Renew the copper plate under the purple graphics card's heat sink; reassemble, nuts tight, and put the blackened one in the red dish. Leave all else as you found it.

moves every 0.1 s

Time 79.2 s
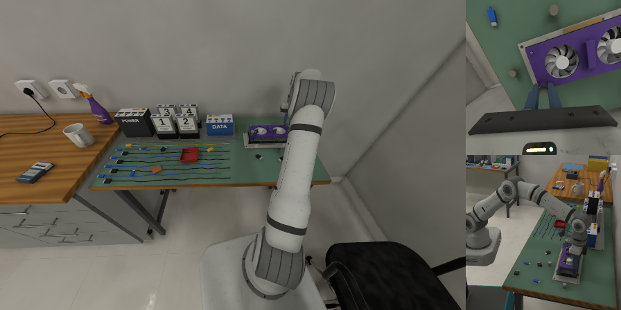C547 R572628431500600500400500507017e548549344

R500499499500443500500
R500499499500443500500
R500499499500443500500
R500499499500442500500
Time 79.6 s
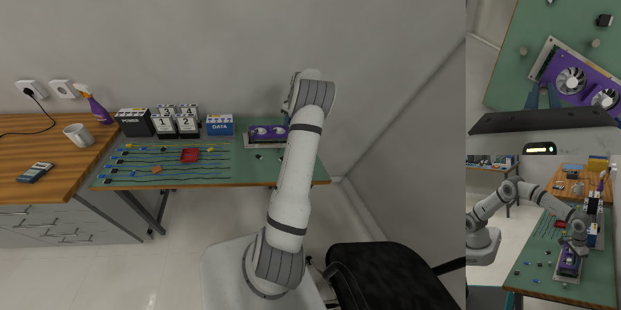C547 R572628431500600500426500433017e548549344

R500499499500442500500
R501499499500443500500
R501499499500443500500
R501499499500443500500
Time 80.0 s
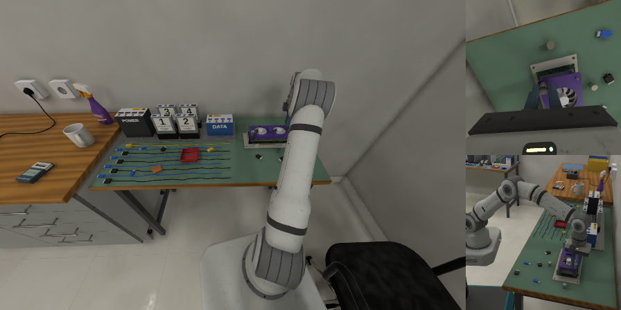C547 R572628431500600500499500400017e548549344

R501499500500443500500
R501499500501442500500
R501499500501443500500
R501499500500449500500
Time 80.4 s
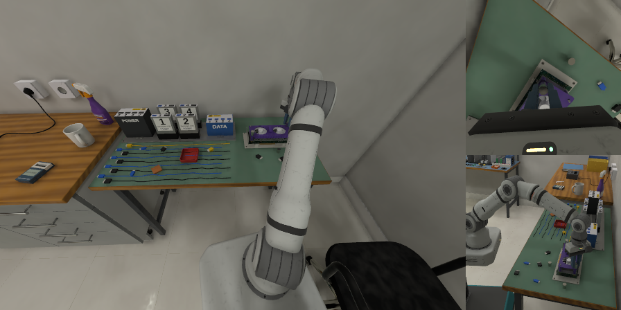C547 R572628431500600500571500430017e548548344

R501499500500457500500
R500499500501474500500
hold
hold
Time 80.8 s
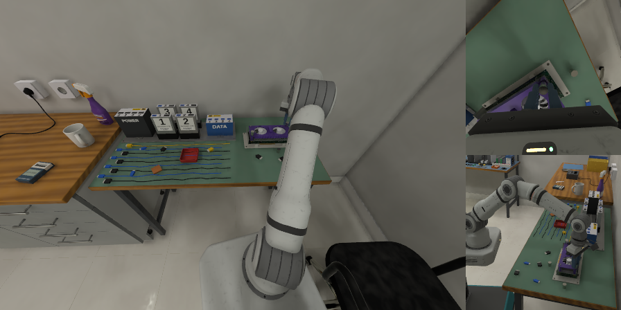C547 R572628431500600501589500455017e548548343

R500499500500500500500
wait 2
R500499501500501500510
R500499501500505500509
R500499501500517500500
R500499500500531500500
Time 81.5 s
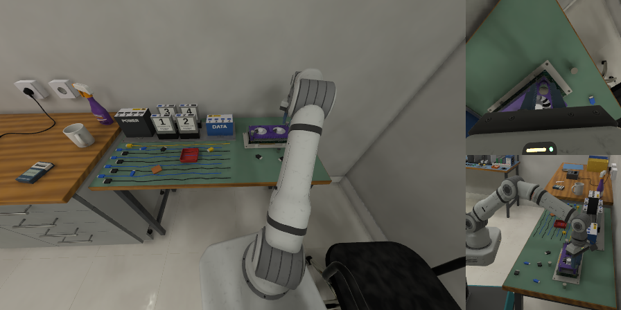C547 R572628431500600501581501441026e548549344

R500500499500544500500
R500500499500551500500
R500500500500554500500
R500500500500555500500
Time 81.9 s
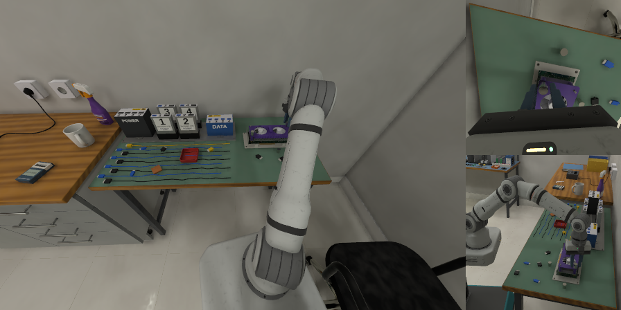C547 R572628431500600501522501403026e548548343

R500500500500555500500
R500500500500555500500
R500500500500555500500
R500499500500555500500
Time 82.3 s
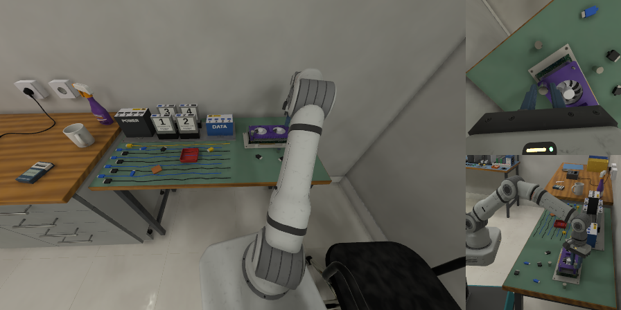C547 R572628431500600501447501415026e548548344

R500499500500555501500
R500500500500555501500
R501500499500555500500
R500500499500555500500
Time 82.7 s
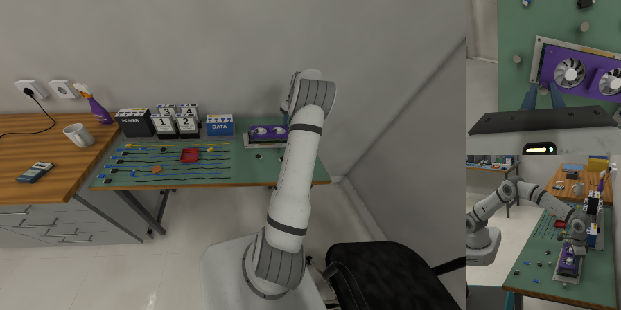C547 R572628431500600501403500477026e548549344

R500499500500555500500
R500500500500555500500
R500500500500555500500
R500499500500555500500
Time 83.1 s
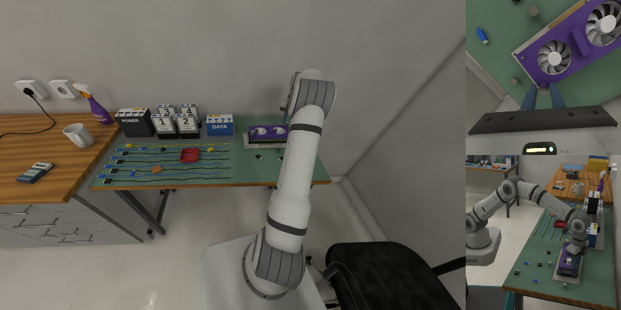C547 R572628431500600501415500553026e548548344

R500499500500555500500
R500500500500555501500
R500500500501555501500
R500500500501555500500
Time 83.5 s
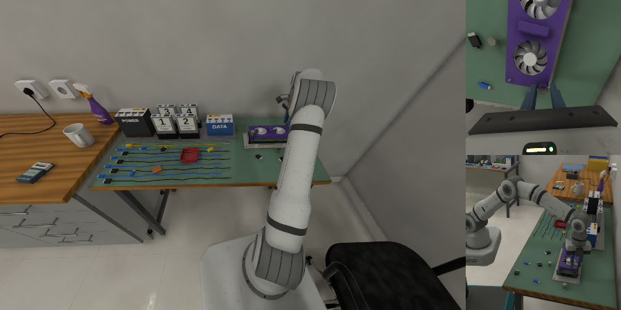C547 R572628431500600501477499597026e548549344

R500500499500555500500
R500500500500555500500
R500499500500555500500
R500499500500554500500
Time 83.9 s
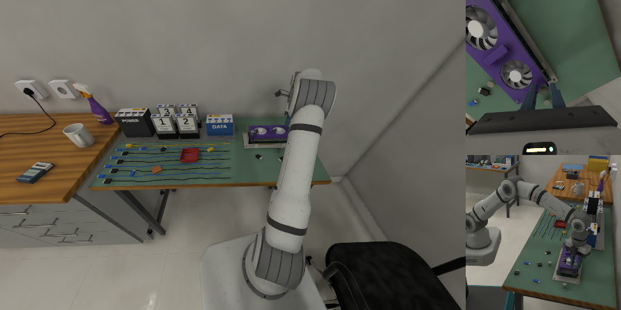C547 R572628431500600501552499585026e548548344

R500499500500549500500
R500500500500540500500
R500500500500524500500
hold
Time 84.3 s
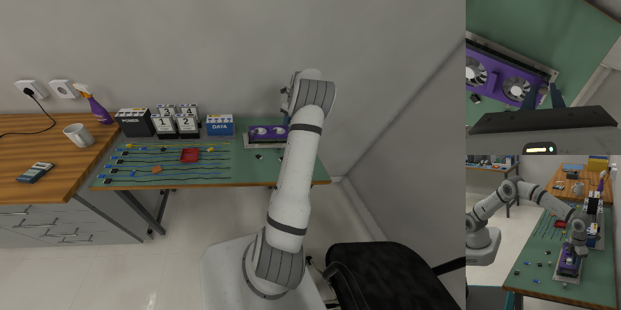C547 R572628431500600500586500552026e548549344

hold
R500500499500500500500
hold
R500500500500500500474
R500499500500499500500
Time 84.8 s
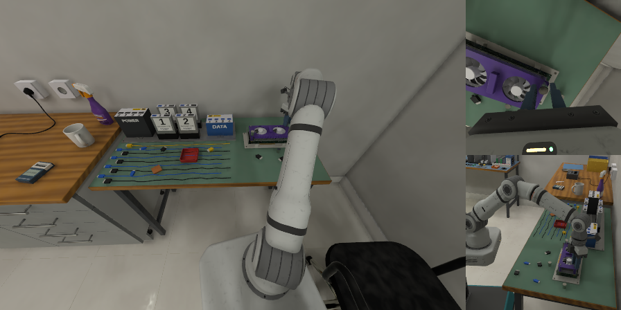C547 R572628431500600500586500551026e548549344

R500500500500495500500
R500499499500483500500
R500500500500469500500
R500500500500456500500
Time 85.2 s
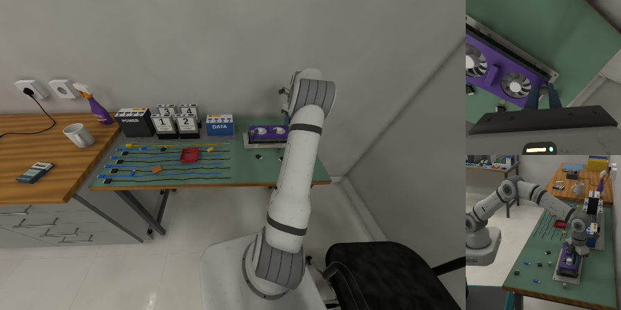C547 R572628431500600500572499570017e548548343

R500500500500449500500
R500500500500446500500
R500500500500445500500
R500500500500445500500
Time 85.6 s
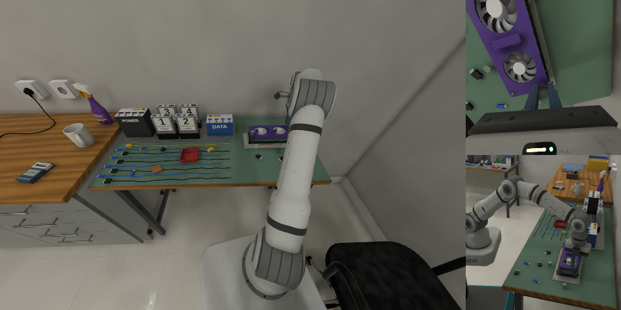C547 R572628431500600501505499600017e548548344

R500500500500445500500
R500500500500445500500
R500500500500445500500
R500500500500445500500
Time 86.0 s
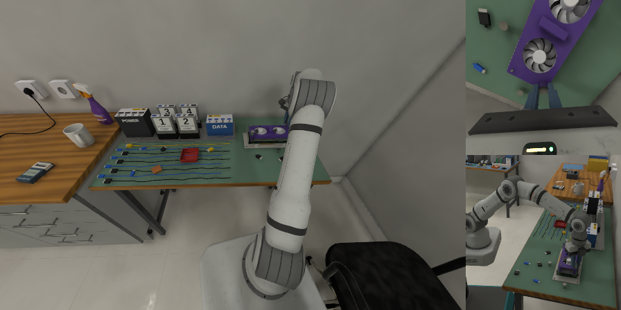C547 R572628431500600501433499574017e548548344

R500500500500445500500
R500500500500445499500
R500500500500445499500
R500500500500445499500
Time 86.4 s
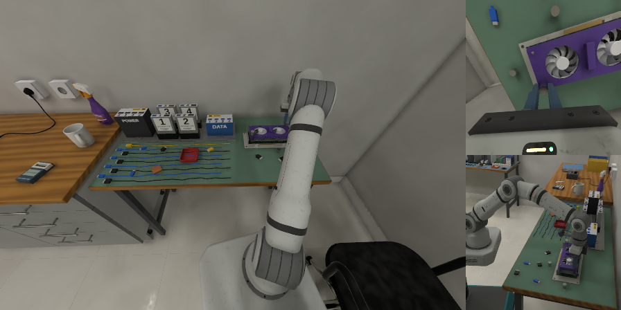C547 R572628431500600501400500506017e548548344

R500500500500445500500
R500500500500445499500
R500500500500445499500
R500500500500445499500
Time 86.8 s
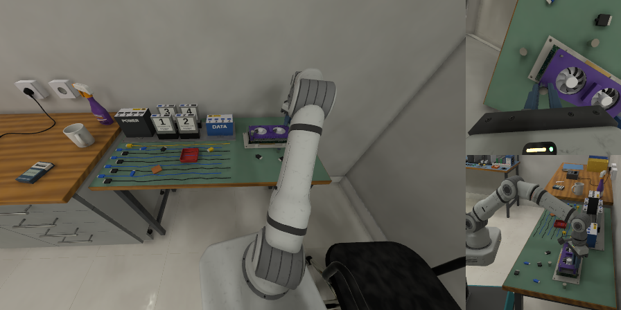C547 R572628431500600501425500434017e548549344

R500500500500445500500
R500500500500445500500
R500500500500445500500
R500500500500445500500
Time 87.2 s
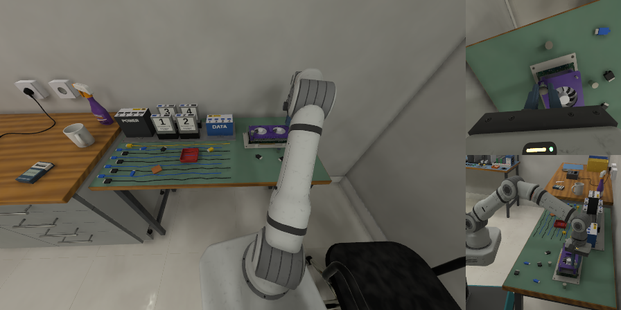C547 R572628431500600500494500400017e548549344

R500500500500445500500
R500500500501445500500
R500500500501446500500
R500500500500451500500
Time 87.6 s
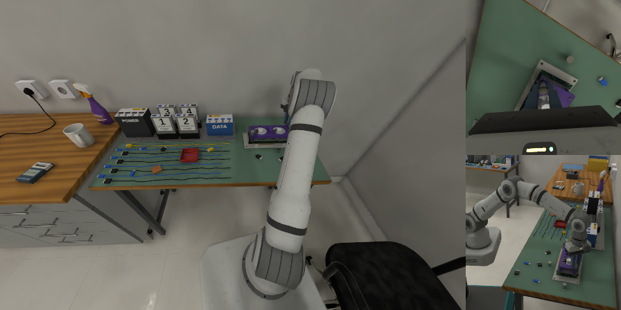C547 R572628431500600501566501425017e548549344

R500500500500459500500
R500500500501475500500
hold
hold
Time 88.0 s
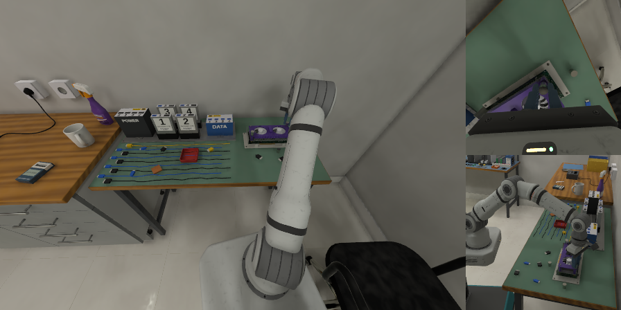C547 R572628431500600501589501455017e548548343

R500500500500500500500
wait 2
R500500500500501500510
R500500500500505500509
R500500500500517500500
R500500500500531500500
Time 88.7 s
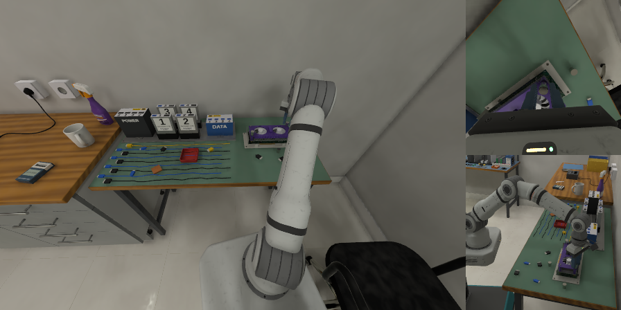C547 R572628431500600501584501446026e548548343

R500500499500544500500
R500500499500551500500
R500499500500554500500
R500499500500555500500
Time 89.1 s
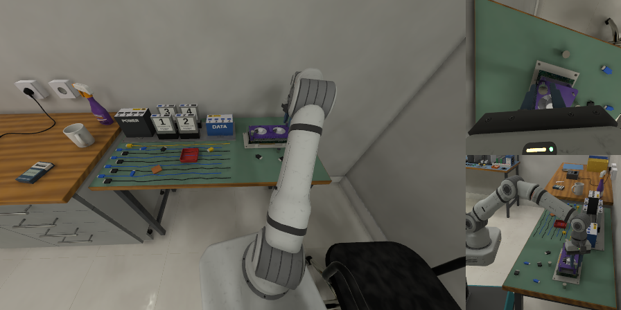C547 R572628431500600501532501405026e548548343

R500500500500555500500
R500500500500555500500
R500500500500555500500
R500500500500555500500
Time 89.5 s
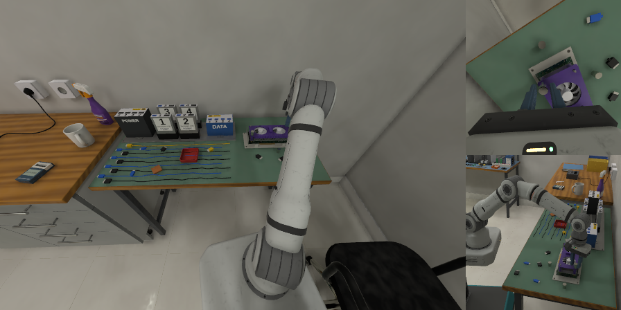C547 R572628431500600501455501410026e548548343

R500500500500555501500
R500500500500555501500
R500500500500555500500
R500499499500555500500
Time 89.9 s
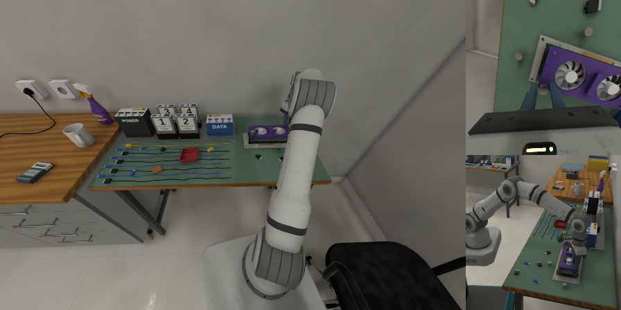C547 R572628431500600501405500468026e548549344

R500499499500555500500
R500499500500555500500
R500500500500555500500
R500500500500555500500
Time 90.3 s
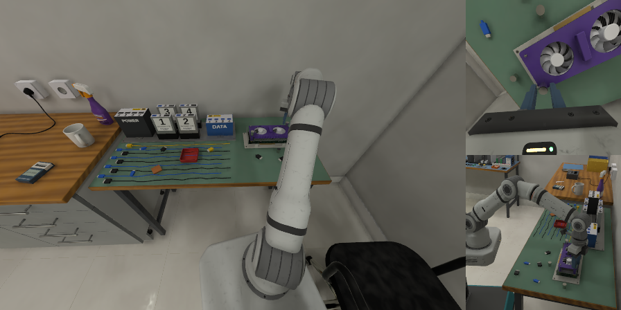C547 R572628431500600500410500544026e548548343

R500500500500555500500
R500500500501555500500
R500500500501555500500
R500499499500555501500
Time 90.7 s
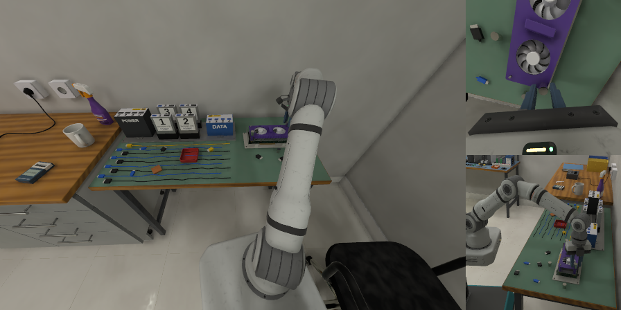C547 R572628431501600501468499595026e548548343

R500500500500555501500
R500500500500555500500
R500500500500555500500
R500499500500554500500
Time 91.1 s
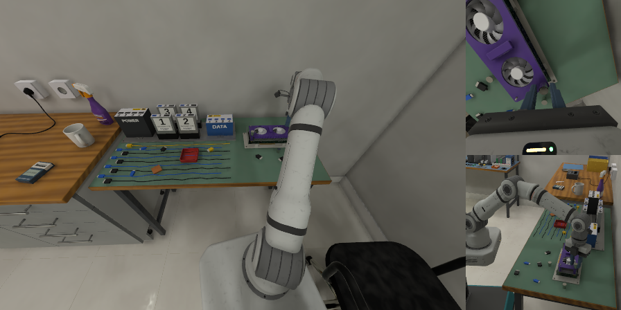C547 R572628431500600501544499590026e548548344

R500500500500549500500
R500500500501540500500
R500500500501524500500
R500499500500510500500
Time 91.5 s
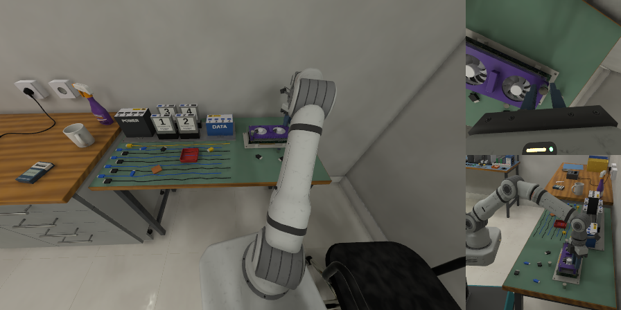C547 R572628431500600501585499553026e548548343

hold
hold
R500500499500498500474
R500500499500495500500
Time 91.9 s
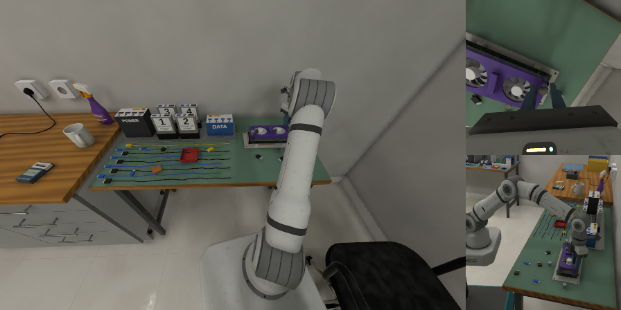C547 R572628431500600501586500552026e548548343

R500500500500483500500
R500500500500468500500
R500500500500456500500
R500500500500449500500
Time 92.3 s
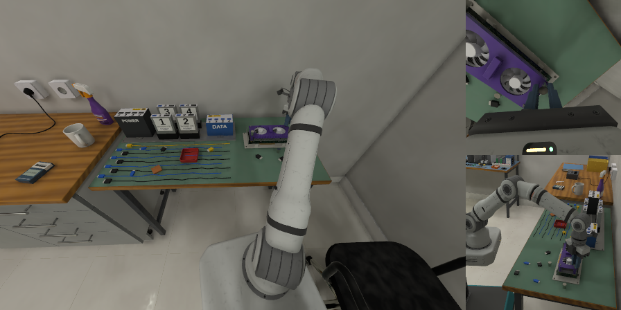C547 R572628431500600501559499581017e548548343

R500500500500446500500
R500500500500445500500
R499500500500445500500
R499500500500445500500
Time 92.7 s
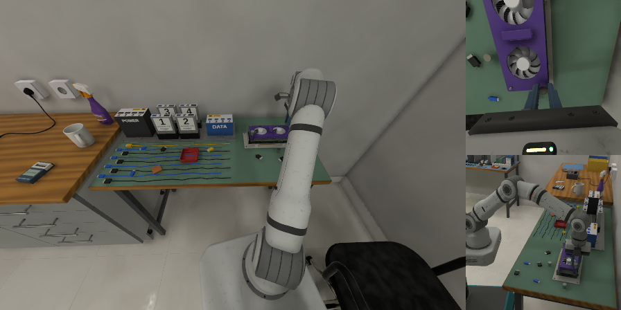C547 R572628431500600501486499599017e548548343

R500500499500445499500
R500500499500445499500
R500500499500445500500
R500500499500445500500
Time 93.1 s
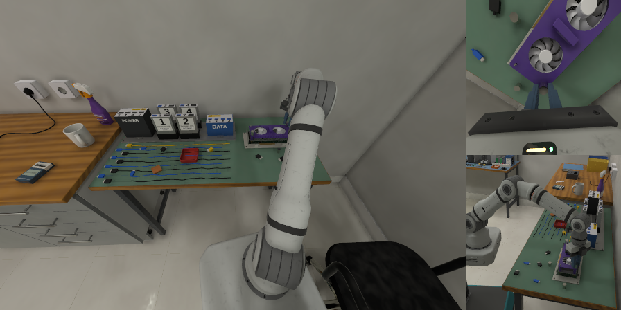C547 R572628431500600501420499560017e548548343

R500500499500445500500
R500500499500445499500
R500500499500445499500
R500500499500445499500
